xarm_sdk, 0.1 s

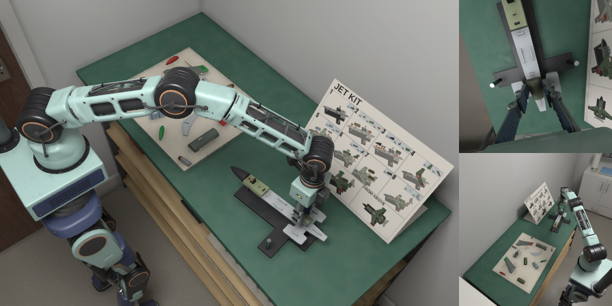R 477 -505 98, 0 0 -100, 99 15 0, 35. Base. Camera -73 -856 1203, 38 47 -80, 78 -62 0
arm.set_servo_cartesian([477.2, -505.1, 97.9, 179.9, 0.1, 98.5])
arm.set_gripper_position(217)
base.move(0.0, 0.0, 0.0)

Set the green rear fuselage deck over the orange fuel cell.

arm.set_servo_cartesian([477.0, -504.9, 89.8, 179.8, 0.1, 98.5])
arm.set_gripper_position(200)
base.move(0.0, -0.2, 0.0)
